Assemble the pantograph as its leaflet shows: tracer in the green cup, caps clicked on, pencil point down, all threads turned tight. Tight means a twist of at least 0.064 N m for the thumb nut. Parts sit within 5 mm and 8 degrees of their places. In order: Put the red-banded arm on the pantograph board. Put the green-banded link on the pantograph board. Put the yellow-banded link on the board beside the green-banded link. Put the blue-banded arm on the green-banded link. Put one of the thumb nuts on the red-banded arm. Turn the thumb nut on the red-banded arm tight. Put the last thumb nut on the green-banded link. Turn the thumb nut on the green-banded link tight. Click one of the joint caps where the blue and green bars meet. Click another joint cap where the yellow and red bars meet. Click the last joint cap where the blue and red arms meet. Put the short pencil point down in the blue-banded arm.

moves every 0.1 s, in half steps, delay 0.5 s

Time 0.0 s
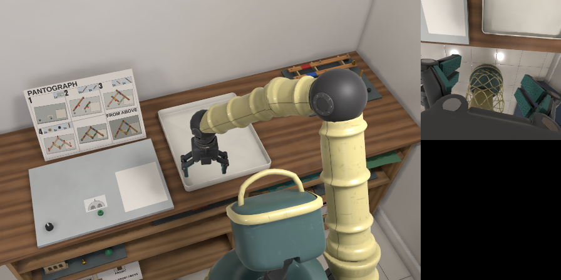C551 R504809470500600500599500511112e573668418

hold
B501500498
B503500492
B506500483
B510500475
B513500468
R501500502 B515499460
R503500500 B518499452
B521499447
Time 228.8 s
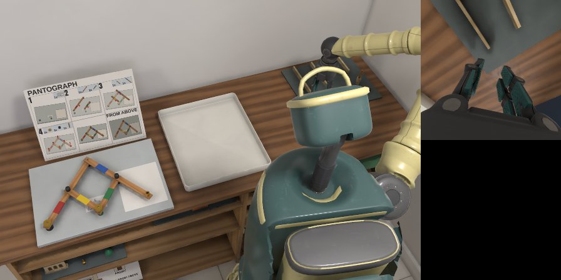C551 R632842600500600500583500445038e701723522

R596498539502518499500e524518489
R595498538500520500500e521520494
R594498539500520500500e516520498
R589498540502518499500e512520499
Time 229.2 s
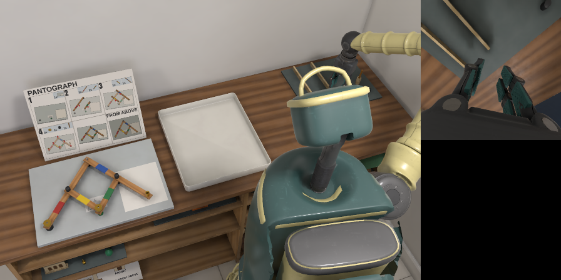C551 R653842609500600500574500433038e709728518

R578502535500516497500e506524505
R561514526500514497500
R545528518502510499500
R525548509
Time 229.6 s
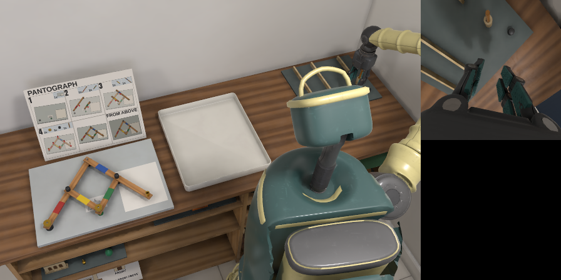C551 R675842617499600499563500422038e714732517

R505558504
R497552500
R497538500e499518508
R498522497e502514503
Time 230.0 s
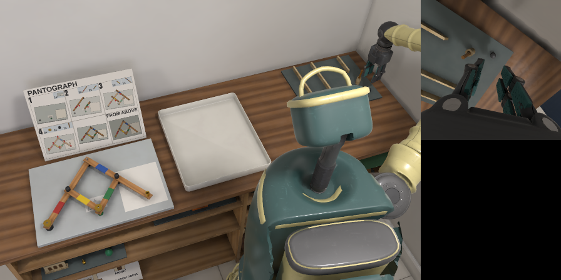C551 R689844624500600499554500416038e715736518

R499512498
hold
R497500500
hold
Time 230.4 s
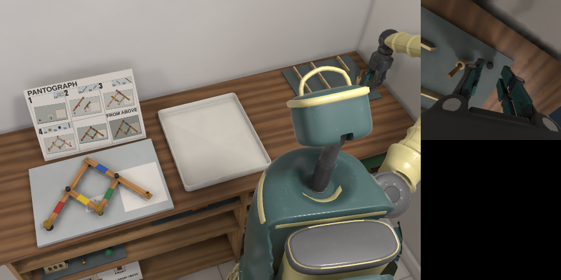C551 R693855625500600499553500415038e714741521

hold
hold
hold
hold
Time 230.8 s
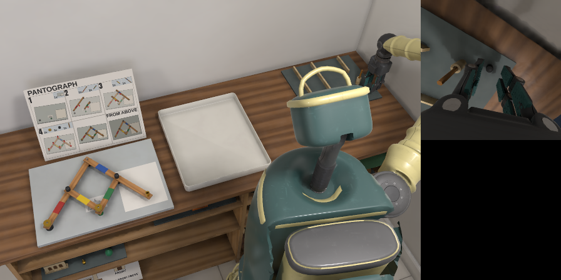C551 R693859625500600500553500415038e714743522

R499498498
hold
hold
R499498498
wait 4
R498508501
R498520504
R498526504
R500524503
R498518501
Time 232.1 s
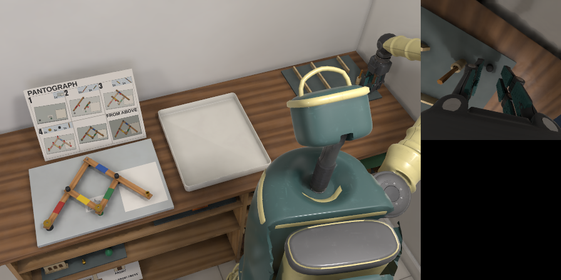C551 R693859625500600500553500415038e714743521

R498510501
R500504500
hold
R499498498500500500470
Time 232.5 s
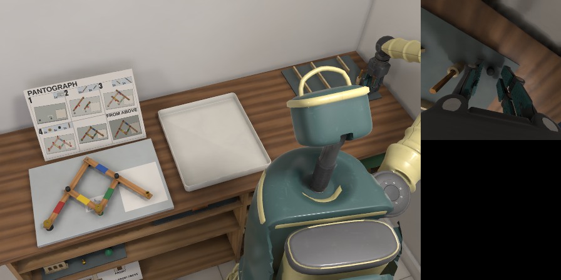C551 R693863626500600500553500415038e713745523

hold
hold
hold
hold
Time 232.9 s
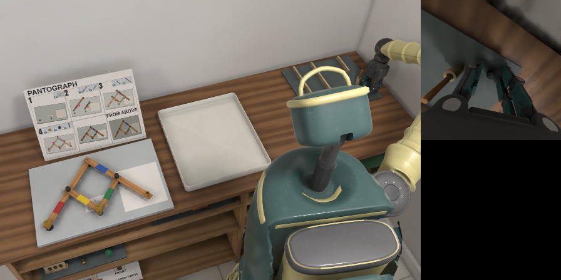C551 R693866626500600500553500415038e712747524

hold
R499486498502500499504
R498468497e508488491
R491444495500502500500e511476481
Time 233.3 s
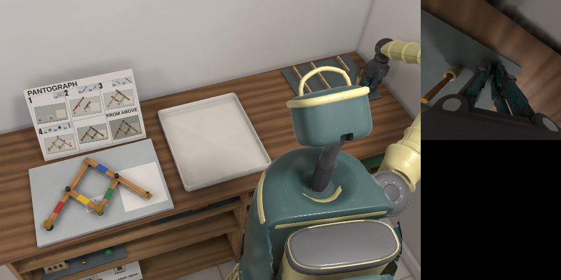C551 R693866626500600500553500415014e712747524

R479430489
R452434474500504500500
R430448458499508498500e496450482
R416468451497508500500e492456486
R411484448498510501500e487462493
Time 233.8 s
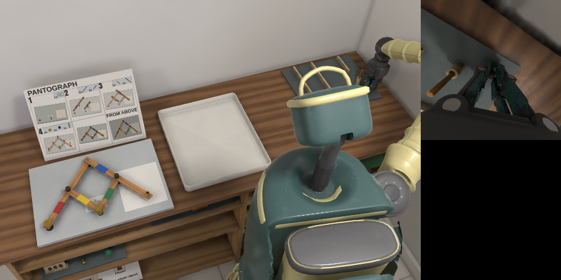C551 R692861626500600500553500415014e714744522

R410492446498510501500e484464495
R407492446498510501500e479464499
R404492445498510501500e472466504
R405492447498510501500e468466505
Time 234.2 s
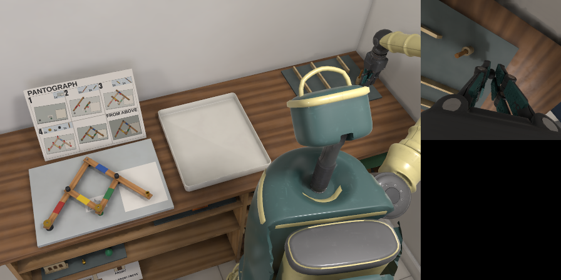C551 R681848619501600501549500413014e713733518

R407494448498510501500e465466507
R411492450498508501500e463466508
R422494455498508501500e466472509
R435496462500506500500e471478508
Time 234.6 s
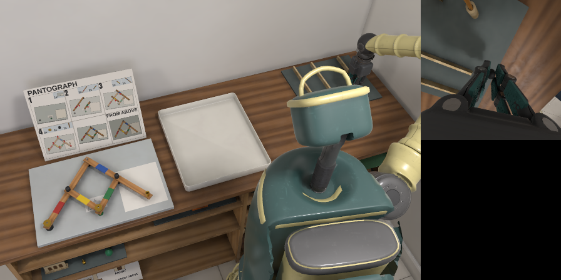C551 R661846607500600501542500409014e708724517

R451496472500504500500
R465496481498504501500
R479496489
R487498493
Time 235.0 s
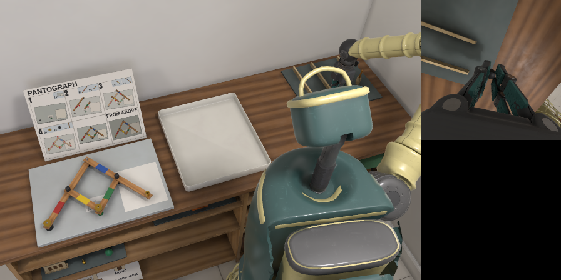C551 R641845596500600500536500407014e700717519

hold
hold
hold
hold
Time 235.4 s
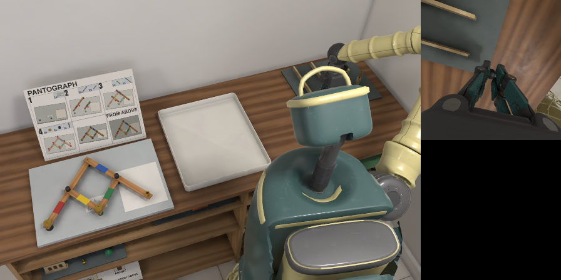C551 R632844591501600500532500405014e696714520

hold
B500500504
B500500512
B500500521
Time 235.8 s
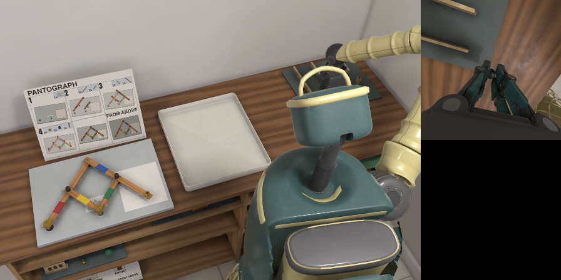C551 R630844590500600500532500405014e695713520

R494500499 B500500530
B500500538
B500500545
B500500553
R497498500 B500500560
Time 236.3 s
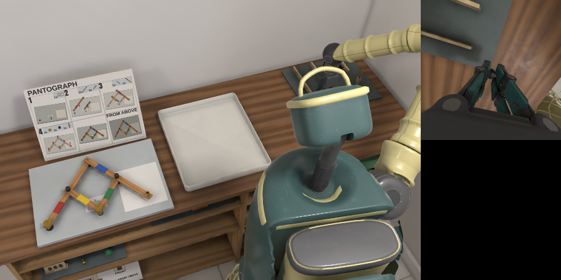C551 R624844592500600500536500407014e691713524

B500500565
B500500570
B500500574
R497500500 B500500577
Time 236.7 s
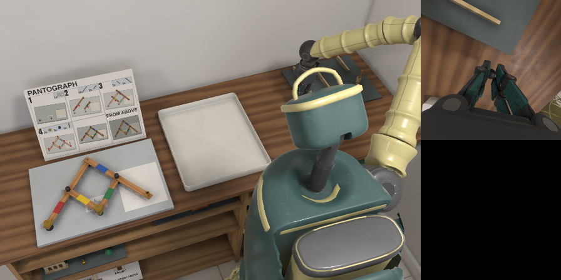C551 R597844596500600500548500412014e673713538

B500500579
B500500581
B500500581
B500500580
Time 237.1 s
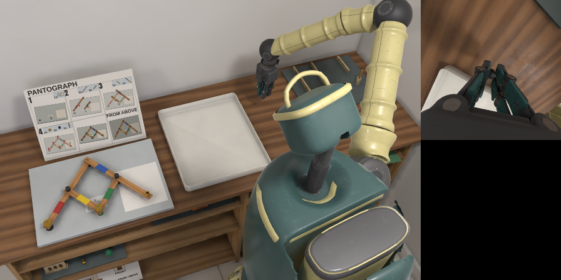C551 R555844595500600500565500424014e641713555

R500498497501500502500 B500500578
B500500575
R500498500 B500500571
B500500567
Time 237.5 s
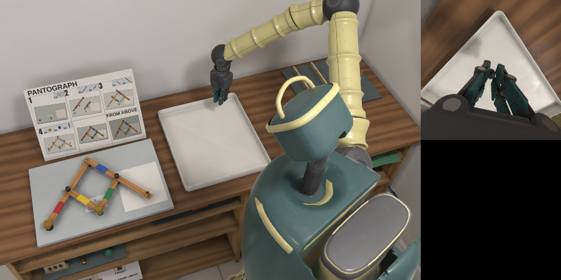C551 R508844583500600500582499443014e602713565

B500500562
R502500499 B500500556
B500500549
R503498500 B500500541
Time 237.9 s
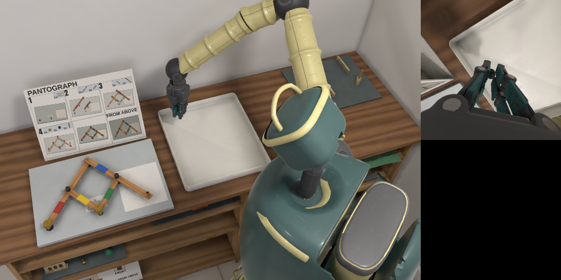C551 R468844562500600500593500463014e563713566

B500500533
B500500525
R501500502 B500500516
R502500503 B500500507
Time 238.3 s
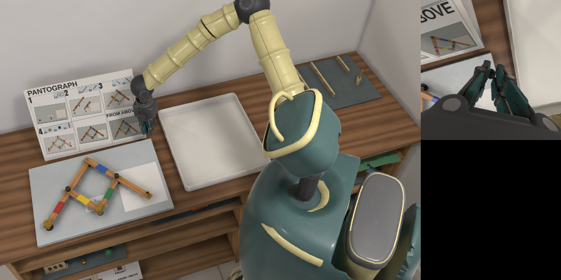C551 R444844543500600500598500478014e541713562

hold
hold
hold
hold
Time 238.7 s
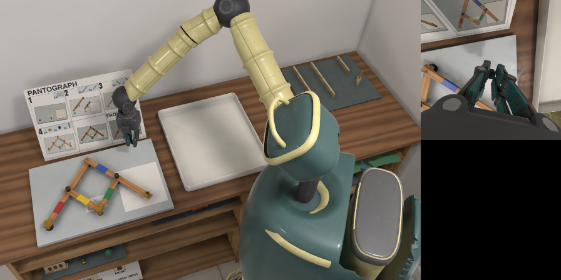C551 R431844529500600500599500488014e523713557

R492500499500498500500
R480502498500494500500
R461504495500486500500
R441504493500480500500e460526491
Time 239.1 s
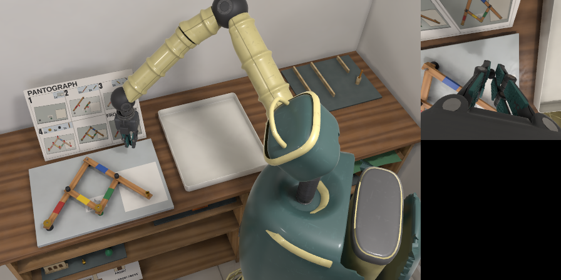C551 R431844529500600500599500488014e523713557

R423508492500474500500e445536487
R409510490501470502500e435542482
R401510491501468502500e432546477
R401510491501466502500e434548473
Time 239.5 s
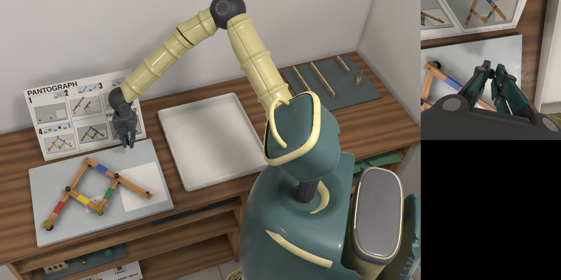C551 R427845529500600500600500494014e519715556

R410508492501468502500e441544473
R421508490500474503500e446540473
R435508492500478503500e457532478
R449506494501482502500e465528481
